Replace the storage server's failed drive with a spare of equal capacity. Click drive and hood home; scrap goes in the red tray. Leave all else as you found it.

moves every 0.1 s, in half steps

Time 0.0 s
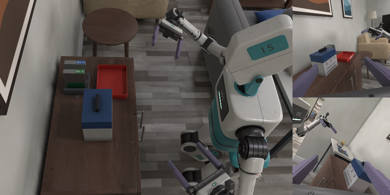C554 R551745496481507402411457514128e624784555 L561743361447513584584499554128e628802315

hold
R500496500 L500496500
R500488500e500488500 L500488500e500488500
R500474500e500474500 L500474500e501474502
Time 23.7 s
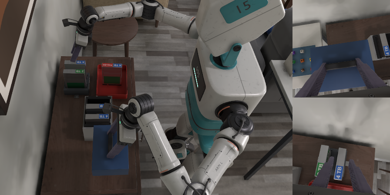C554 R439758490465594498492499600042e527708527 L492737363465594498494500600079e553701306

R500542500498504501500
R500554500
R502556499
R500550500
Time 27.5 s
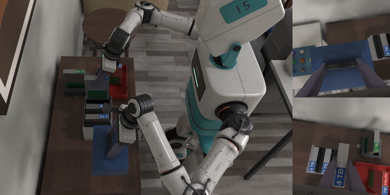C554 R472741438464593498494500600026e519699507 L492737363465594498494500600079e553701306

R503516501
hold
hold
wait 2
R499508498
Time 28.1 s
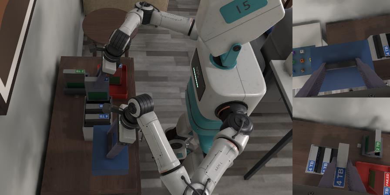C554 R472742438464593498494500600026e519700508 L492737363465594498494500600079e553701306

R497520499
R500526500
R500522500
R502514499
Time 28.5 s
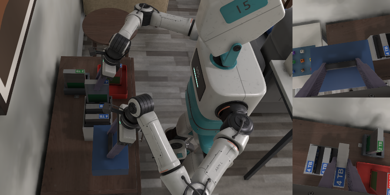C554 R472747438464593498494500600026e519703508 L492737363465594498494500600079e553701306

R500504500
hold
hold
hold
R500512500
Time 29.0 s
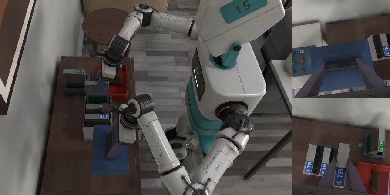C554 R472748438465593498494500600026e519704508 L492737363465594498494500600079e553701306

R501532502
R501550502
R501556502
R503562501
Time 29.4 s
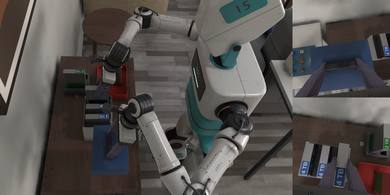C554 R472757438464593498494500600026e520709510 L492737363465594498494500600079e553701306

R503560501
R503550501
R503536501
R503528501
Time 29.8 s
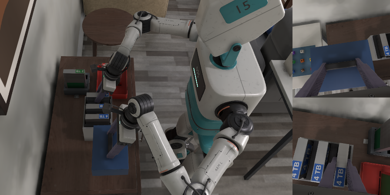C554 R472771438464593497494500600026e521715510 L492737363465594498494500600079e553701306

R503524501
R503524501502500499500
R503534501e501510497
R503544501501500497500e502514499
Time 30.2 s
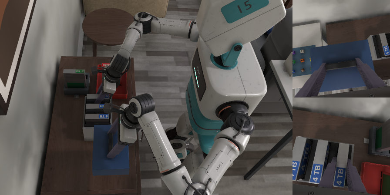C554 R472773438464593498494500600026e521716510 L493736363465594498494500600079e553701306

R503552501e503520501
R504554502e504522502
hold
hold
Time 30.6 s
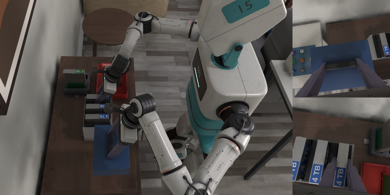C554 R472773438462593498494500600026e521716510 L493736363465594498494500600079e553701306

hold
R503538501501500495500
R503522501501500497500
R503506501
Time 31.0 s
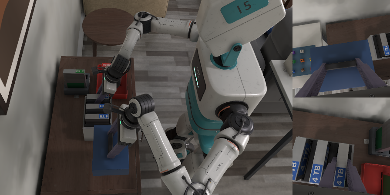C554 R472773438462593498494500600026e521716511 L493737363465594498494500600079e553701306

R503494501500500500500
R503492501
hold
hold
hold
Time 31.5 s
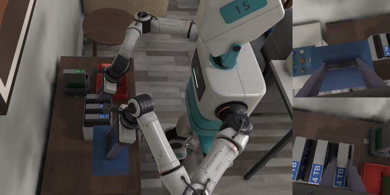C554 R472773438462593498494500600026e521715511 L492737363465594498494500600079e553701306

R502494499500500500516
hold
hold
hold
hold
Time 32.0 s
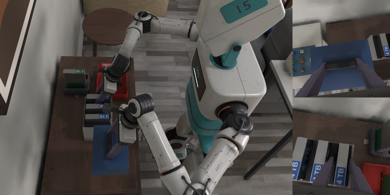C554 R472772438462592497494500600042e521715511 L492737363465594498494500600079e553701306

R501504502
hold
hold
hold
R500482500
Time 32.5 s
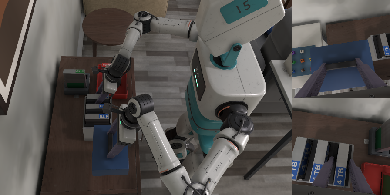C554 R472772438462593498494500600042e521715511 L492737363465594498494500600079e553701306

R501458502
R502434508
R504424523 L499498503
R506436554 L496500521
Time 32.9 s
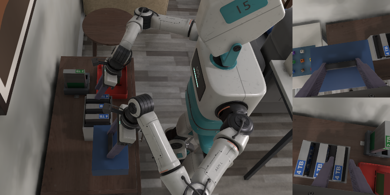C554 R473762439462592497494500600042e521709513 L492737363465594498494500600079e553701306

R511456582500500500540 L489500544
R513470597500500500540 L479500570
R513478601502500499540 L472500591e438484564
R518480601501500497540 L469502602
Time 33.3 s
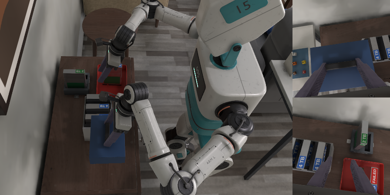C554 R475752457462592497494500600052e529707529 L489737374465594497494501600079e543699316

R519482600499500498527 L470502606
R518484594500500500500 L469502609
R517486585 L468500607
R514488564 L470502606
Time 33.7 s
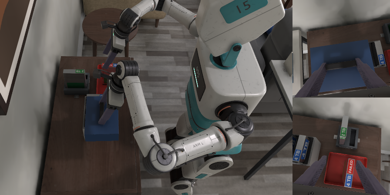C554 R479748480462592497493500600090e541706545 L481738401466594497494501600079e530697336

R510494541 L469506604
R503498521 L471518596
L474530582
L485536553501502502500
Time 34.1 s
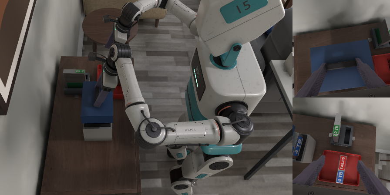C554 R480747486462592497494500600090e545706548 L475742422466594497494501600079e524697355

L494536522
L499522503
L499506498
hold
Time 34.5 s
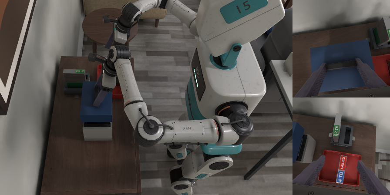C554 R480747486462593498494500600090e545706548 L474747424465594498495500600079e524699357

hold
L502514499
L502532499
L502546499
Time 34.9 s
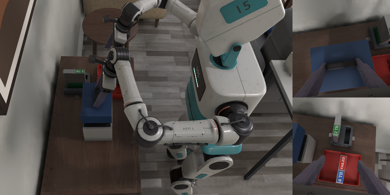C554 R480747486462593498494500600090e545706548 L474750425465594498495500600079e523701357

L502548499
L502542499
L500532500
L500526500
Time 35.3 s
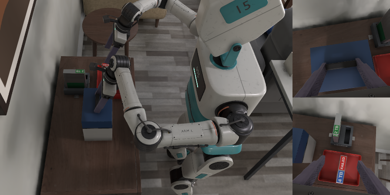C554 R480747486462593498494500600090e545706548 L474759424465594498495501600079e523706356

L502526499499500498500
R500500500 L502534499
L502544499501500497500
L502554499500500496500
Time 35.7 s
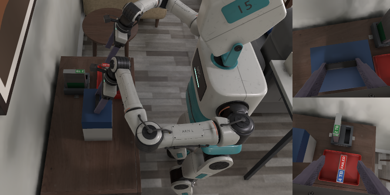C554 R481747486462592498494500600090e545706548 L474761424464593498495500600080e523707356

L502562499
hold
L502562499499500491500
L494504501499500498500
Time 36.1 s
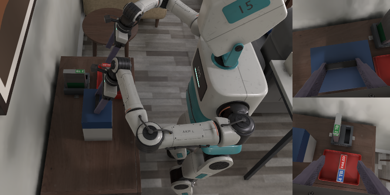C554 R481747486462592498494500600090e545706548 L474761424463593498495500600080e524707356

hold
hold
R500498500
hold
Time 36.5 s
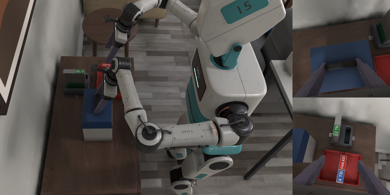C554 R480747486462592498494500600090e545706548 L474761424463593498495500600079e524707356

hold
L494502501
L494500501
hold
hold
L494500501499500498529
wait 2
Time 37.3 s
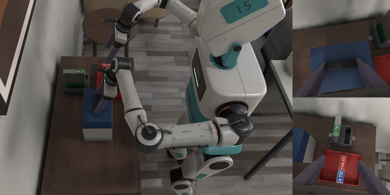C554 R480747486462593498494500600090e545706548 L474761424463593498495500600081e524706356

L498502501
hold
hold
L500494500
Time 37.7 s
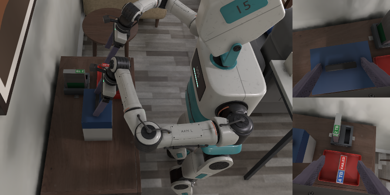C554 R480747486462593498494500600090e545706548 L473761425463593498495500600108e523706356

L500478500
L503458498
L510440497
L525432492
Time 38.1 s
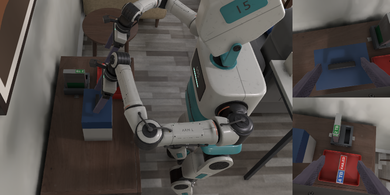C554 R480747486462593498494500600090e545706548 L473754424463593498495500600108e524702356

L545434483
L559442477e509468467
L560450476e513452467
L552460481e513454471
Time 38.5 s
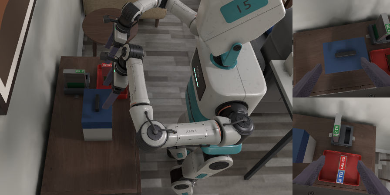C554 R480747486462593497494500600090e545706548 L485739420463593498495500600108e526693350

L537474488e513460479
L523486491e511468487
Le506484494
hold
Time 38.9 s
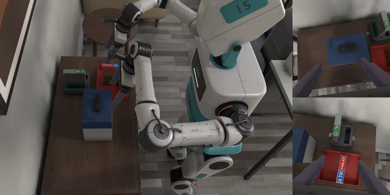C554 R480747486462593498494500600090e545706548 L491735418463593498495500600108e528687347

hold
hold
L500500500
hold
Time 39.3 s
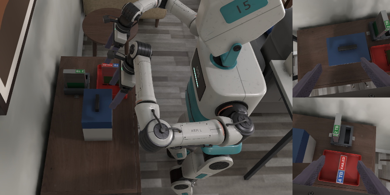C554 R480747486462593498494500600090e545706548 L491735418463593498495501600108e528687347

hold
hold
hold
hold
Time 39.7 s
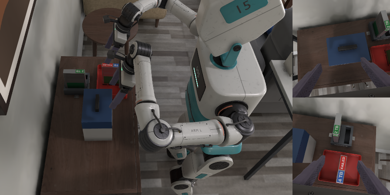C554 R480747486462593498494500600090e545706548 L491735418463593497495501600108e528687347

done
